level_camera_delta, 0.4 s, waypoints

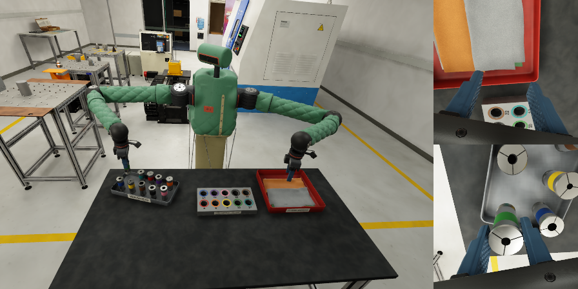R -450 764 890, 0 100 0, 25 0 -97, 37. L 420 689 786, 0 100 -1, -22 0 -98, 56. Base. Camera 1747, 4 56 83, 100 -7 0

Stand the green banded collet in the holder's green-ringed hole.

R553453485500503501463 L500500500 B500500500
